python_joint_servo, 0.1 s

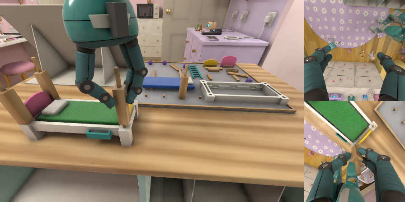R joints 90 64 -84 127 -91 78 -3, 349 -162 930, 1 -1 -100, -9 -100 1, 14, tips 0 -16 145, 12 15 147, -12 16 147. L joints 64 112 -39 124 -64 93 -104, 300 389 1097, 0 0 -100, -76 -65 0, 112, tips 0 66 145, 12 -64 147, -12 -64 147. Torso joints 484. Base. Head -46 35. Camera 170 -63 1057, 57 -59 -57, -72 -70 0
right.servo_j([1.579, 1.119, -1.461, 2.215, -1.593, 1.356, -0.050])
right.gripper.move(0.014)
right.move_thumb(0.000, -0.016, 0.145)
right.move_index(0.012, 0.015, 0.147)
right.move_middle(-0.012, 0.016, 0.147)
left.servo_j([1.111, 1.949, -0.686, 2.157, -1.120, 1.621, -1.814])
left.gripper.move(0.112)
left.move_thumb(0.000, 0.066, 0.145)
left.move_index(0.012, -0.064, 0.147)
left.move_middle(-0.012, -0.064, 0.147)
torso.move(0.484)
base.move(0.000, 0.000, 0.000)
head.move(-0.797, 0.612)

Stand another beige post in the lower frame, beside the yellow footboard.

right.servo_j([1.576, 1.101, -1.470, 2.216, -1.621, 1.360, -0.002])
right.gripper.move(0.000)
right.move_thumb(0.000, -0.004, 0.142)
right.move_index(0.012, 0.008, 0.144)
right.move_middle(-0.012, 0.005, 0.144)
left.gripper.move(0.113)
left.move_index(0.012, -0.065, 0.147)
left.move_middle(-0.012, -0.065, 0.147)
